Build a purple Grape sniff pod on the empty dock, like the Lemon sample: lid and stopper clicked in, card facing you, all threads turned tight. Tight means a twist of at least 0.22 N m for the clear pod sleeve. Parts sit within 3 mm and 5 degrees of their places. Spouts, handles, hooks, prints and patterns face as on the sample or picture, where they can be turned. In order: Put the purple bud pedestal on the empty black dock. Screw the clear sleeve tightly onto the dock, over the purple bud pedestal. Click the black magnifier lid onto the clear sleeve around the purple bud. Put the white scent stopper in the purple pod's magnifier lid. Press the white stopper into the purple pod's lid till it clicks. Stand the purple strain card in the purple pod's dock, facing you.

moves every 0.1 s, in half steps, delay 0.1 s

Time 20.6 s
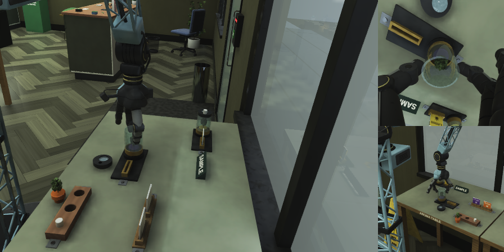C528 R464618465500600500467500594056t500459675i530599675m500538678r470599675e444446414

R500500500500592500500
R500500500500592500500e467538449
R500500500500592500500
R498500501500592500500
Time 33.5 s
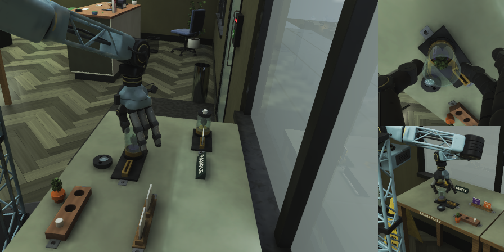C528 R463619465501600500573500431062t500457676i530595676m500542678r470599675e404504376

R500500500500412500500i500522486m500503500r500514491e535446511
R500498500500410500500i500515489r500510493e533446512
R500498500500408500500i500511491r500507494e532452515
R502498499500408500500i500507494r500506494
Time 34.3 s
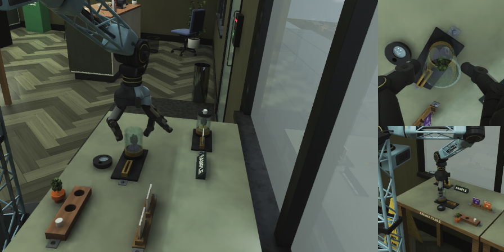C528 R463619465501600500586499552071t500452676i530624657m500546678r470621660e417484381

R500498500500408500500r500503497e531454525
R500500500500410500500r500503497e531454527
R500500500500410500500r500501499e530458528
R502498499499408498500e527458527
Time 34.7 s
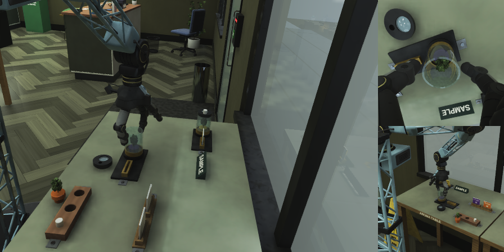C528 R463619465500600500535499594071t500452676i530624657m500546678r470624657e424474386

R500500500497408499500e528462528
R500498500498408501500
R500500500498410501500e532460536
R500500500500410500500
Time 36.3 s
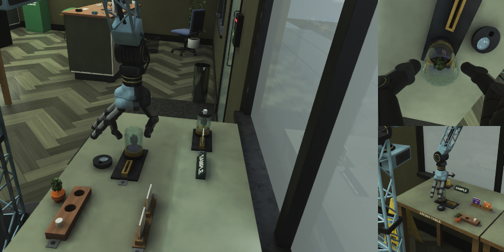C528 R463619465500600500403501477071t500452676i530624657m500546678r470625657e444447414

Rt500505500m500495500
R500502500m500495500
Rt500505500m500495500
Rt500505500m500495500
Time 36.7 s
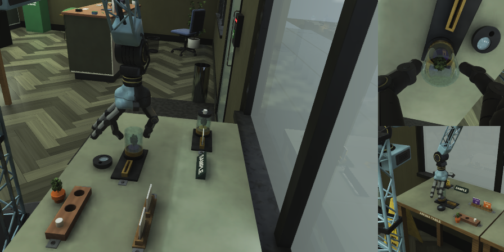C528 R464619465500600500403500477064t500456676i530624657m500542678r470625657e444448414

Rt500505500m500495500
Rt500499500m500495500
R500500500500506500500t500504499i500499501m500493498r500499501
R500500500500538500500t500512497i500495504m500482495r500494505
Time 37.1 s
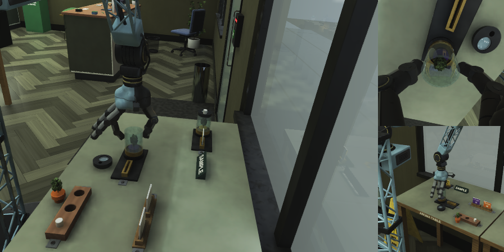C528 R464619465500600500403500478059t500457676i530624657m500539679r470625657e444448414

R500500500500572500500t500520495i500493506m500472491r500493506e476528458
R499498498500590500500t500520495i500492506m500471491r500492506
R499498498500594500500t500521495i500492506m500470491r500492506e467536447
R499498498500594500500i500492506r500492506
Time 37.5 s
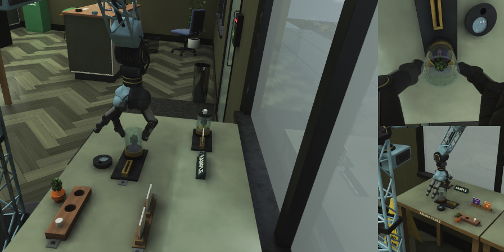C528 R464619465500600500404500528055t500459675i530617663m500537678r470617664e441452407

R497498499500592500500i500492505r500492505e467536454
R497498499500590500500i500492505r500492505
R497498499502580499500i500492505r500492505e473530464
R497498499502568499500i500492505r500492505e476526470
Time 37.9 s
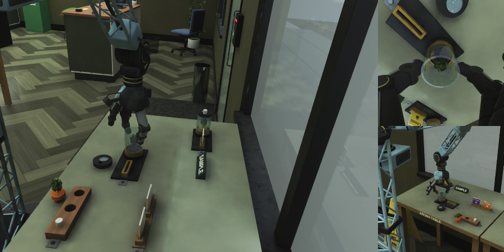C528 R464619465500600500442500581055t500459675i530607669m500537678r470607670e435460398

R497498499500562500500i500492504r500492505e477528472
R497498499500558500500i500491504r500494503
R497498499500556500500
R496498500500556500500e480524479
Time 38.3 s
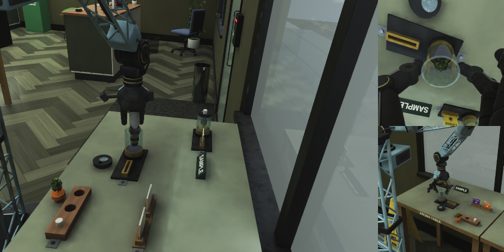C528 R464619465501600500483500598055t500459675i530597675m500538678r470598675e430466392

R496498500501558502500r500498500
R496498500503558501500e478526480
R496498500500556500500e478528480
R496498500500556500500
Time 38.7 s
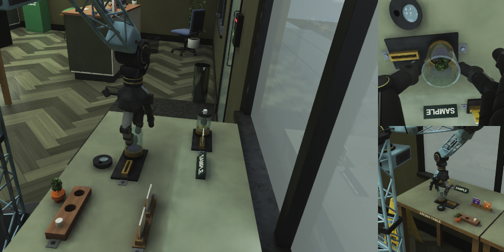C528 R464619465500600500525500597055t500460675i530595676m500538678r470595676e426471388

R496498500500558500500
R496498502500558500500e480528483
R496498502500558500500
R500500500500500500500e500502500
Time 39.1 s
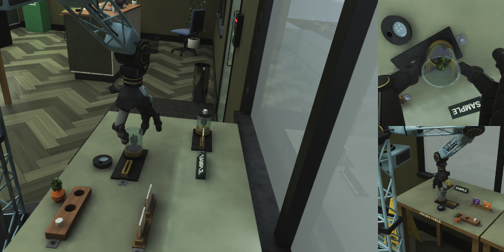C528 R464620464501600500560500580055t500460675i530595676m500538678r470595676e422477385

Re507492505
R497500504
hold
hold
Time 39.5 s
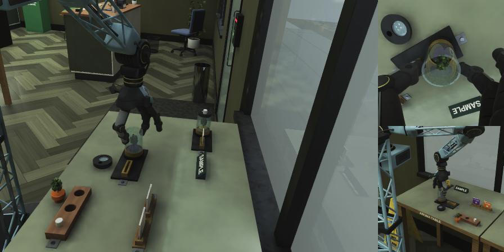C528 R464620464501600500557500582055t500460675i530595676m500538678r470595676e422477385

R496500502500502500500
R496500502500510500500
R496500502500520500500
R497500504500516500500
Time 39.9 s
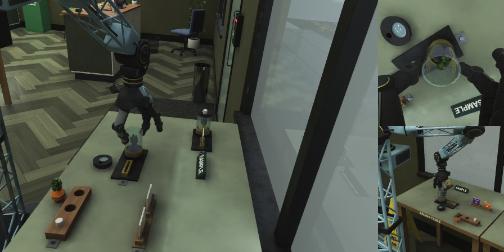C528 R464620464501600500561500579055t500460675i530595676m500538678r470595676e422478384

hold
hold
R497498504t500514497m500476494r500499501
Rt500505499m500492498r500499500
Rt500499500m500500501r500500499
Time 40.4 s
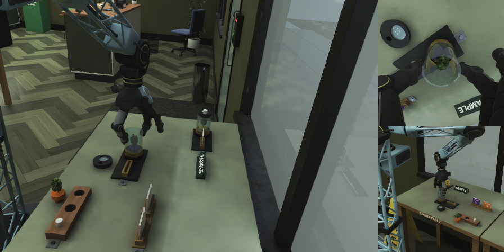C528 R464619464501600499564500577056t500460675i530595676m500538678r470595676e421478384

Rm500501500r500501500
Rt500499500r500501500
Rm500500499
Rt500497500i500502499m500502500r500501499
Rt500493500i500511495m500507500r500511495
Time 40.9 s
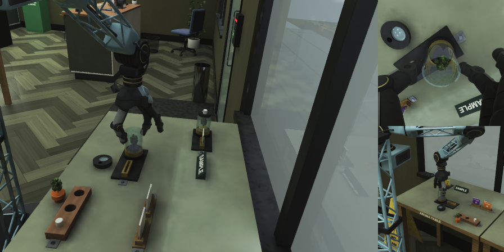C528 R464619464501600500565500576060t500457675i530595676m500541678r470596676e421478384

R500490500t500491500i500516491m500508500r500516491
R500476500t500494500i500516490m500505500r500516490
R496454497500496500500i500515490r500516489e487462493
R487432493501488502500i500511493e480438492
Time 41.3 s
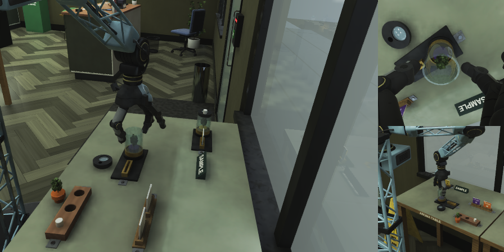C528 R464617464501600500565500576074t500450675i530609668m500547678r470610668e421476384

R470432481501468502500i500508494r500509493e469426487
R447454466500444500500i500506495r500505496e457426481
R428492456503426501500r500504497e454448481
R422528452501420502500e464474482
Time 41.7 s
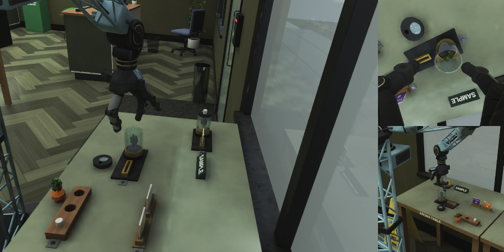C528 R458605461501600500546499589075t500450675i530621660m500548678r470623659e415463381

R431562457501426502500e483508488
R443586466501440502500i500501499e498538492
R459588476501458502500e506554495
R475576486500476500500e507558496
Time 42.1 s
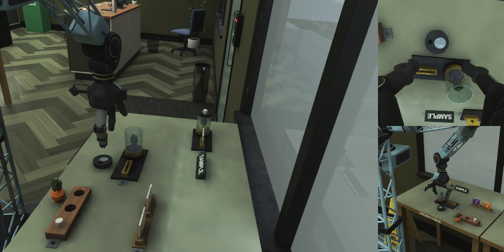C528 R444616452500600502496498600075t500450675i530624657m500548678r470624658e410463378

R487556493500490500500e505546497
R495536498e504534500
R500518500e502518499
Re499508498
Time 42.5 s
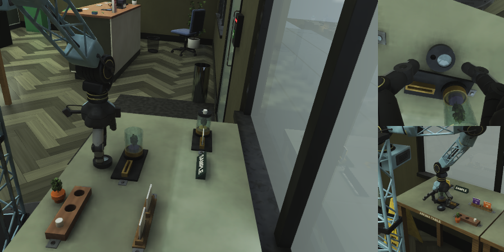C528 R440629450499600502484498599075t500450675i530625657m500548678r470624658e411473378

R500500500
hold
hold
R500516500
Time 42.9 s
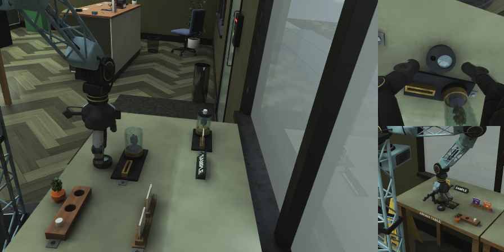C528 R440629450499600502485498599075t500450675i530625657m500548678r470624658e411474378

R500532500497498499500
R498536501
R498528501500500500500
R500516500
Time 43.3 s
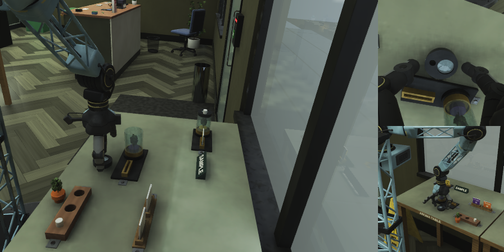C528 R440635450499600501484499599075t500450675i530625657m500548678r470624658e412478378

R500506500
hold
hold
R500502500t500502501m500498500
R500504500t500505501m500495500
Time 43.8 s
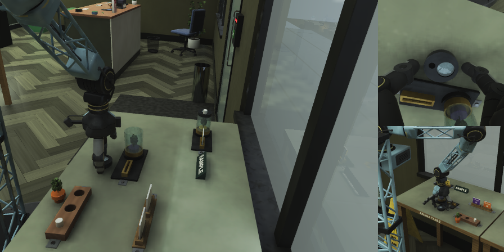C528 R440637450499600501484498599075t500450675i530625657m500548678r470624658e413480378

R501504502t500505500
Rt500505500m500495500
Rt500505500m500495500
Rt500505500m500495500
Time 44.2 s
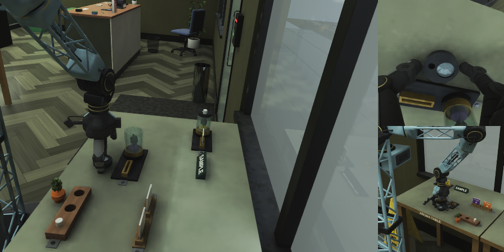C528 R440637450499600501484498599066t500454676i530625657m500543678r470624658e413481378

Rt500505500m500495500
Rt500501500m500499500
Rt500511498i500497503m500483496r500499501
R500498500t500522495i500494506m500467490r500496504
R500494500t500530491i500493506m500456483r500492507
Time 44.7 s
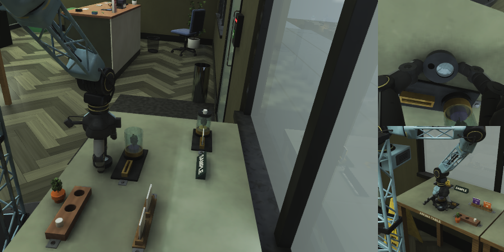C528 R440637450499600501484498599057t500458676i530623658m500538678r470623658e413481378

R500480500i500492506r500491507e490486494
R501464502t500531491i500492506m500456483r500492506
R505432504t500530491i500492506r500492506
R513406507500498500500i500492505r500492505e504408512
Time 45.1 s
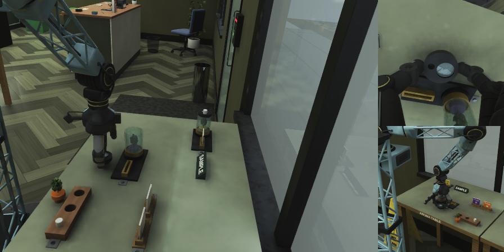C528 R440632450499600501484499599055t500460676i530614666m500538678r470613666e412478378

R529392517500496500500i500492505e510392520
R542392526500494500500i500492505e518396531
R565408539500492500500i500492505r500495503e536412544
R579430550500490500500r500493504e552438554
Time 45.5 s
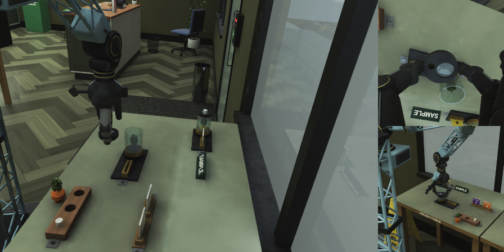C528 R447610454500600501481499598055t500460676i530604672m500538678r470606671e413458381

R581468549500490500500e559476551
R568500542501490502500e553510538
R545522527e539530523
R525526514e524530512
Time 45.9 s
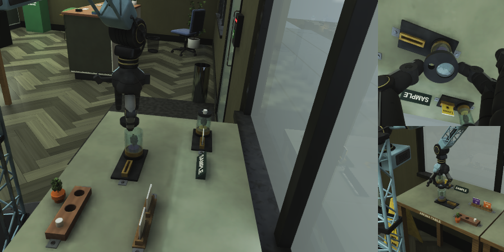C528 R462605463499600501474499597055t500460676i530599675m500538678r470599675e424451391

R508522507499498498500e513522503
R501514502
hold
R500502500
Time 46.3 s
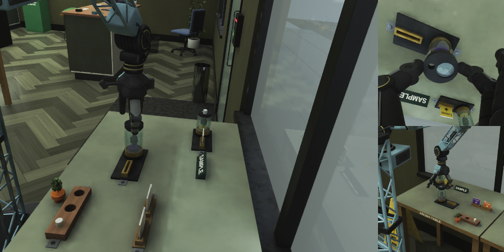C528 R464609465499600501473499596055t500460676i530599675m500538678r470599675e428456393

hold
hold
R498504501500502500500
R497508499500504500500
R497512499500504500500
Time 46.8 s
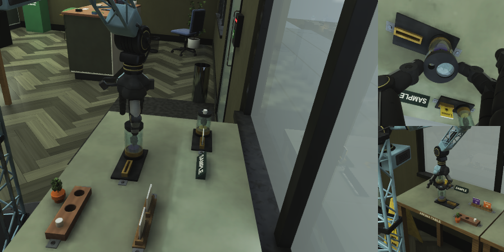C528 R464610465500600501474499597055t500460676i530599675m500538678r470599675e428456393

R500512500
R500512500
R500514500
R500516500
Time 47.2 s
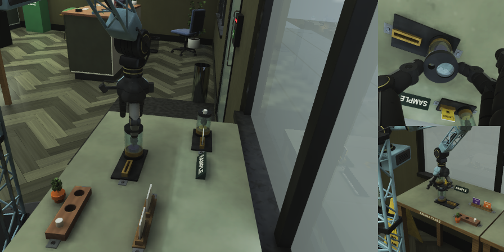C528 R464612465500600501475499597055t500460676i530599675m500538678r470599675e429458393

R500518500
R500526500
R500530500
R500530500
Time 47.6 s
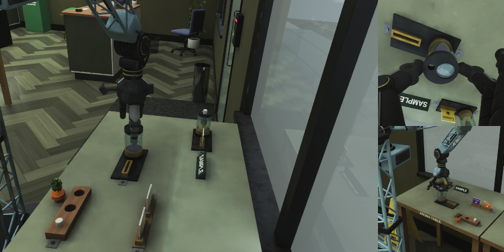C528 R464613465500600501475499597055t500460675i530599675m500538677r470599675e429459393

hold
R500520500e500522496
R500512500e497514495
R500506500e499506498
R500500500e500498500
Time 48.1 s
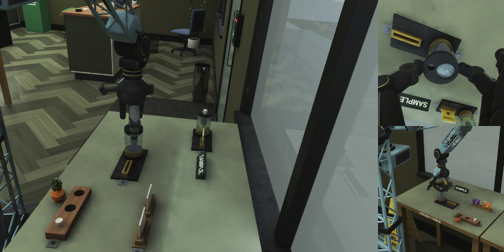C528 R464613464500600501475499597055t500460675i530599675m500538676r470599675e429460393

Re500502500
hold
hold
R501502502
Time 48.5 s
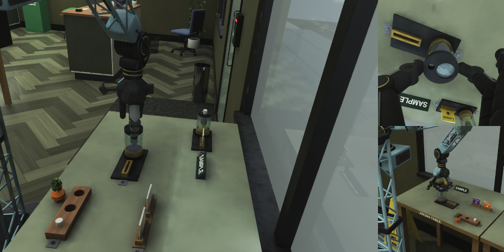C528 R464613465500600501475499597055t500460675i530599675m500538677r470599675e429460393

Rt500523495m500466490r500499500
R500500500t500508499m500488498
R500498500t500499500m500500501r500501500
Rr500501500
Rm500500499
Rt500500499m500500499
Rt500498500m500502500
R500496500t500494500i500508495m500506500r500508495
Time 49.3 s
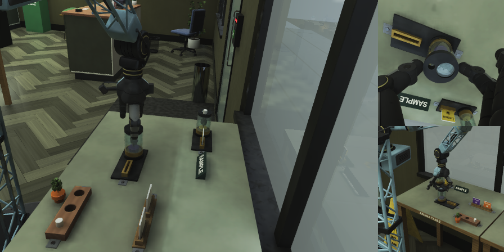C528 R464613464500600501475499597060t500457675i530599675m500540677r470599675e429459393

R500484500t500493501i500514491m500507501r500514491
R497468495500504500500t500495501i500519487m500504501r500519487
R488458468500520500500t500498500i500515489r500515489e459462476
R477456438500540500500i500511491r500511491e431462457
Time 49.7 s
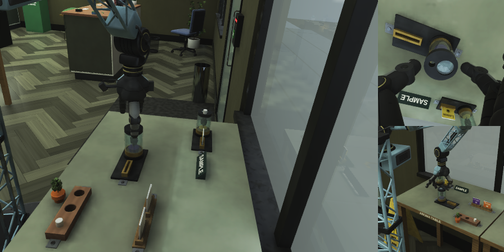C528 R464610464500600501476499597072t500452676i530612667m500547678r470612667e428456393

R465472405500558500500i500507494r500507495e410470442
R462490389500568500500e405482441
R459508384500572500500r500502498e399496439
R458514382500572500500r500501499e400504445
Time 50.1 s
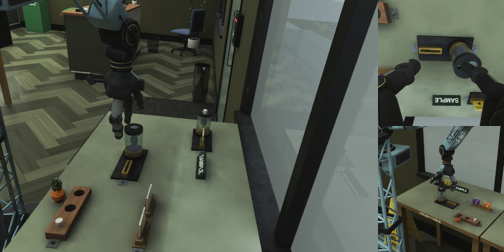C528 R457604447500600501514499599072t500451675i530623658m500546678r470623658e411450382

R456522383500572500500e407512453
R459524384498572501500e408514457
R460528386498570501500e410520460
R460530386498570501500e416522467
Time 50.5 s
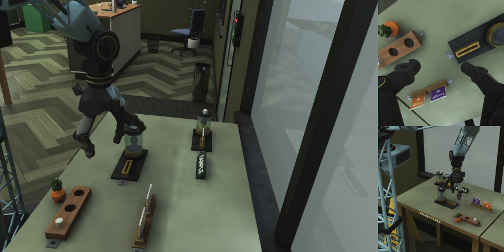C528 R449607423501600501562499579072t500451675i530624657m500546678r470624657e391452372

R458534387500570500500e418526470
R459538388500568500500e425530475
R462540389498566501500e431532479
R464542395498564501500e439536482
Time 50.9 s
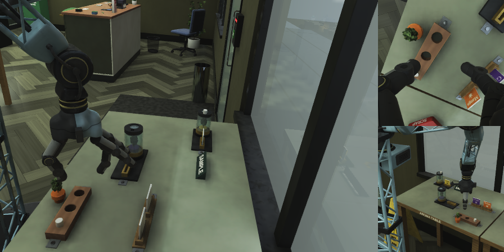C528 R441614399500600501592500538072t500451675i530624657m500546678r470624657e373457365

R469538413498554501500e450534485
R476534436499540498500
R486528464499524498500
R494520483
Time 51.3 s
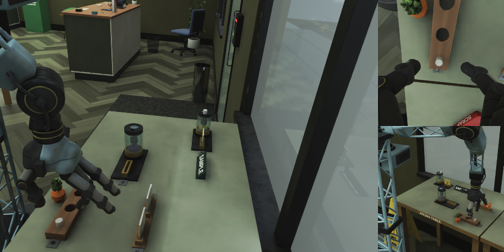C528 R434623380500600501600500499072t500451675i530624657m500546678r470624657e362464362

R500510496498502501500
hold
R500498500
hold
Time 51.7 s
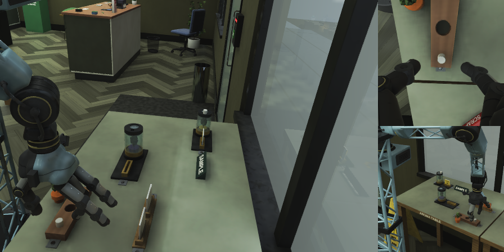C528 R434625378500600500600500494072t500451675i530624657m500546678r470624657e362466362

hold
hold
R502510504t500504501m500496500
R503518505t500507501m500493500
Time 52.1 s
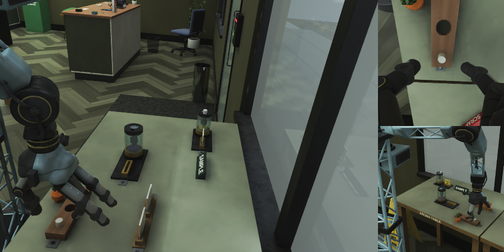C528 R433625378500600500600500495072t500451675i530624657m500546678r470624657e362466362

R502524504t500510501m500490500
R503522501t500511500m500489500e504522498
R501518502t500512500m500488500e496520497
R499514503t500512500m500489500
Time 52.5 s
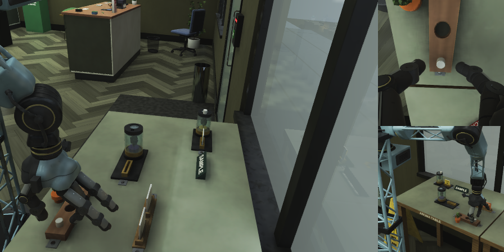C528 R434630378500600500600500494050t500462676i530624657m500535678r470624657e364470362

R499508498t500508498i500499501m500489497r500498502
R500504500t500501500i500501500m500499500r500501500
Rt500502500m500499500
Rt500508498i500498502m500490497r500498502
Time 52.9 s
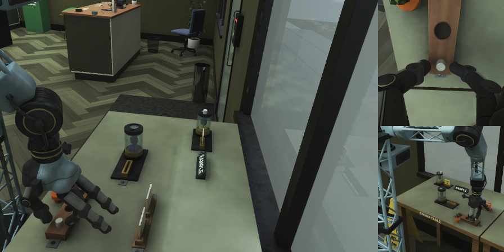C528 R434632378500600500600500495033t500470676i530625657m500526677r470625657e364472361

Rt500501500i500499500m500499500r500499500
R500500500t500502500i500501499m500499501r500501499
R500502500t500503501m500499502
hold
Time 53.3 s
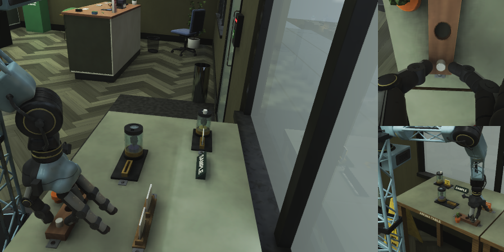C528 R434632378500600500600500495027t500473675i530621660m500523678r470621660e364472361

R500502500t500504500i500503497m500495500
R500502500t500505500m500495500
Rt500505500m500495500
Rt500504500m500495500
